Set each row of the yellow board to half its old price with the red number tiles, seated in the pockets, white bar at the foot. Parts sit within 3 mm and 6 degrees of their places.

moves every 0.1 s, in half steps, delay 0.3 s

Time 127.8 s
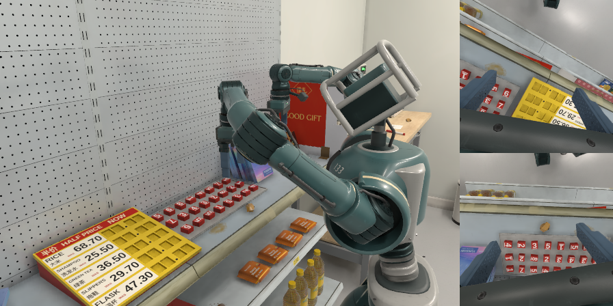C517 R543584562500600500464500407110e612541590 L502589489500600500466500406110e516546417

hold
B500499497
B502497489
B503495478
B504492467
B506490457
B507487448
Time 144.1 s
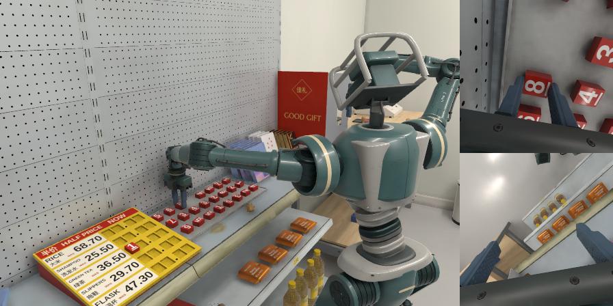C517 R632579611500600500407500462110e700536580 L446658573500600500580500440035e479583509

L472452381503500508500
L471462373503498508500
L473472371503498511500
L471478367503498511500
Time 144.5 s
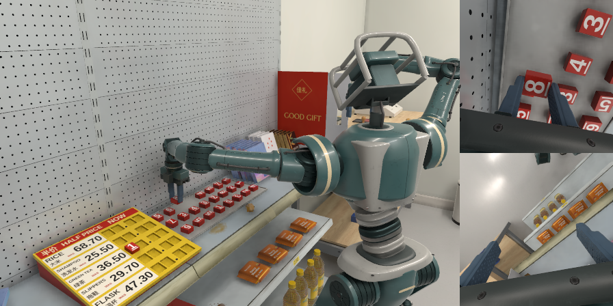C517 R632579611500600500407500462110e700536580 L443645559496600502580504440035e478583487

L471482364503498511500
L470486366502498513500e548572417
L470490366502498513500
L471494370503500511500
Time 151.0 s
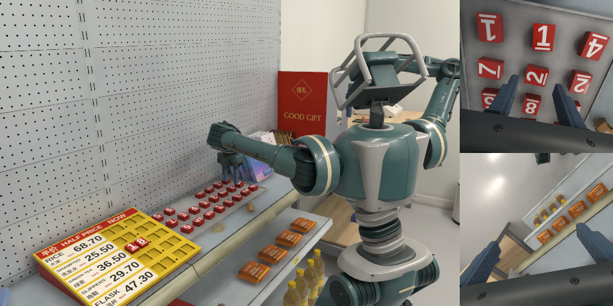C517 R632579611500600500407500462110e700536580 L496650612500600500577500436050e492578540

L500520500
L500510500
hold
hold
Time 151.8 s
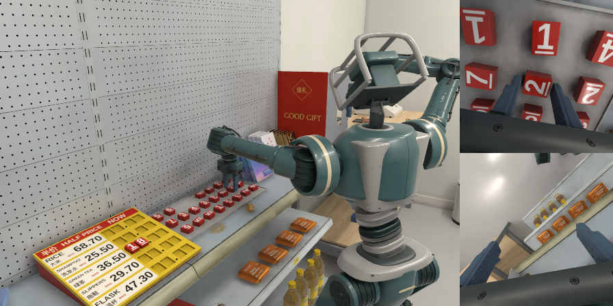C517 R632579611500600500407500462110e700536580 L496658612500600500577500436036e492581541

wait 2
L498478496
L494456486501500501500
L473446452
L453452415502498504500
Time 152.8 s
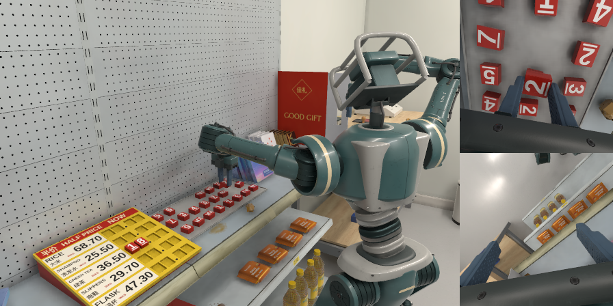C517 R632579611500600500407500462110e700536580 L487646596498600502577503436035e483575522

L435482383500496508500
L435486383500496508500
L435488383500498508500
L435488383502498510500
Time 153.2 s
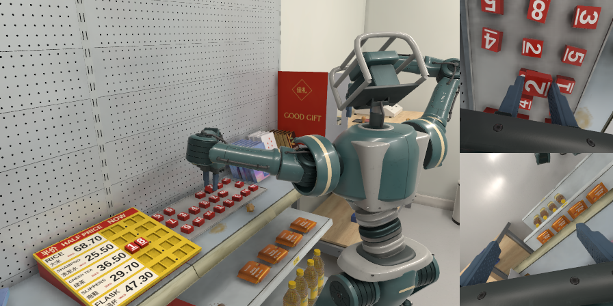C517 R632579611500600500407500462110e700536580 L474640571492600505578509438035e478578494

L435490380502496510500
L434492379500496508500
L434494382500496508500e544572421
L435496380500496508500
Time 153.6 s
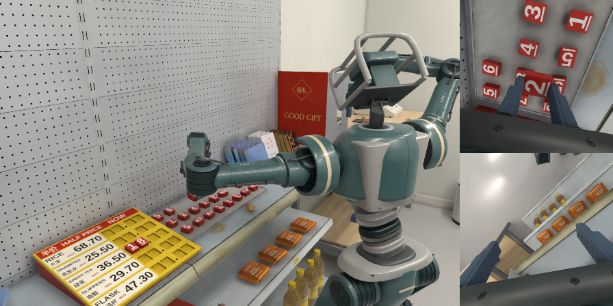C517 R632579611500600500407500462110e700536580 L460638545486599507578515440035e483592469

L437498382502498507500
L438502386500498506500
L445504397499498504500e534532468
L454504413499498504500e526524477
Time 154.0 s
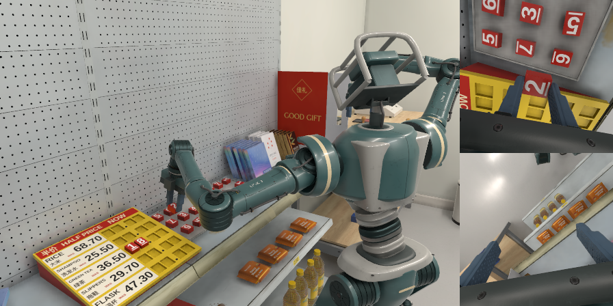C517 R632579611500600500407500462110e700536580 L446637520480598509578521442035e492606453

L465504437e517512483
L478506459e511508491
L488502481499500501500
L495500493
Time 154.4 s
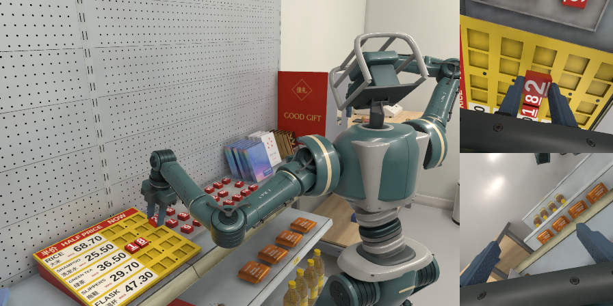C517 R632579611500600500407500462110e700536580 L437638501478597509579523443035e498611448

hold
hold
hold
hold
hold
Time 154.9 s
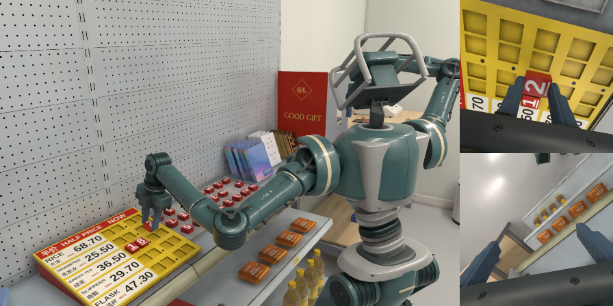C517 R632579611500600500407500462110e700536580 L435638499477597509578523443035e499612447

L501502501
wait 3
L502514510
L505530518499500499500
L504536517
L501534514
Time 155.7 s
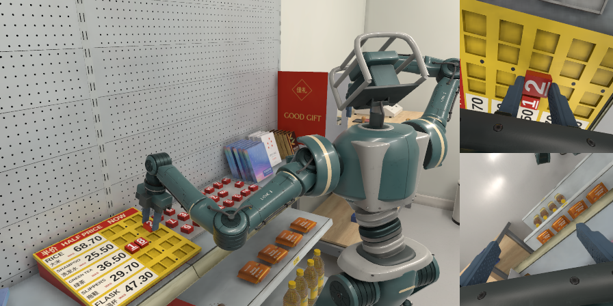C517 R632579611500600500407500462110e700536580 L435639499477597509578524443035e499612447

L500526508
L500518503e501508501
L501512501
L503506503
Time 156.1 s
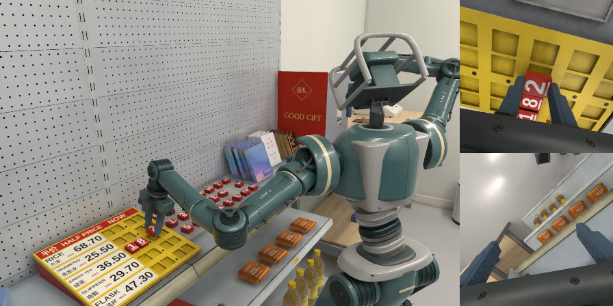C517 R632579611500600500407500462110e700536580 L436646503478597508579522442035e499611447

L501506501500500497500
L500508500501502493500
L497508500502502489500
L496506502502502489500
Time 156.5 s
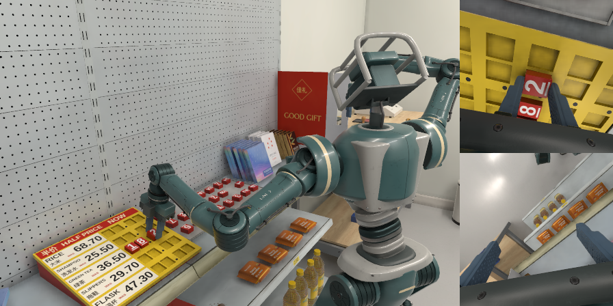C517 R632579611500600500407500462110e700536580 L436648503478597508579523442035e499612447

L497502500501500493500
hold
L500500500
hold
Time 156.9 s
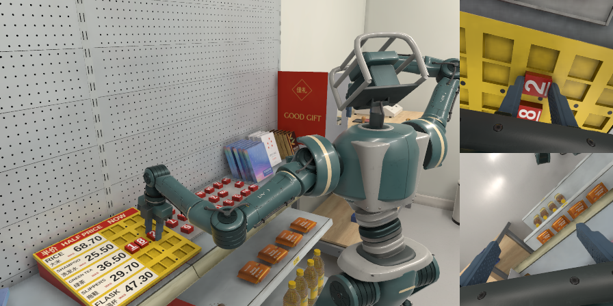C517 R632579611500600500407500462110e700536580 L436650503486599509579517442035e497611449

L500500500500500500515
hold
hold
hold
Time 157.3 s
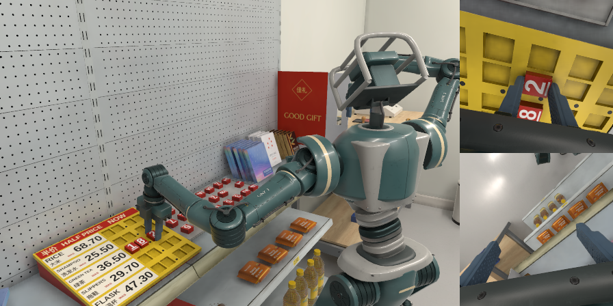C517 R632579611500600500407500462110e700536580 L436650503486599509580517442039e497611449

hold
hold
L503482500
L503460505
L498444536498502496500e471478530
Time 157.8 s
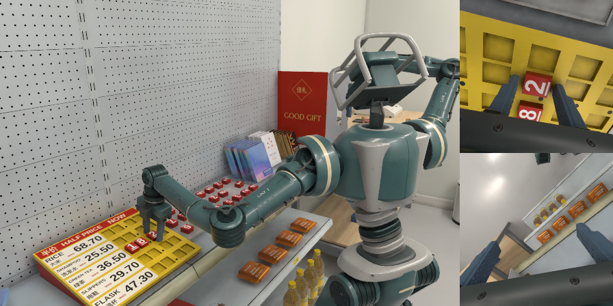C517 R632579611500600500407500462110e700536580 L436650503486599509580517442050e497611449

L493444568495502493500
L484464596494500492500
L479492610492500491500
L480516613494500489500
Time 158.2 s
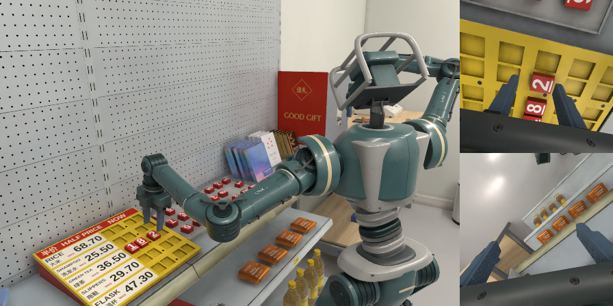C517 R632579611500600500407500462110e700536580 L435639511488599508580514441050e491605455

L479534610495500490500
L482546599497500492500
L485546586495502493500
L489536563
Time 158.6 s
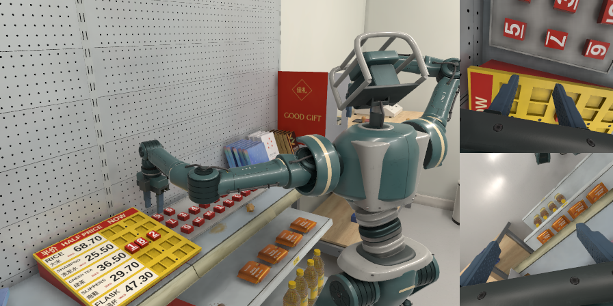C517 R632579611500600500407500462110e700536580 L430641534496600502581504441050e480587476

L492524542501500499500
L494512519
hold
hold
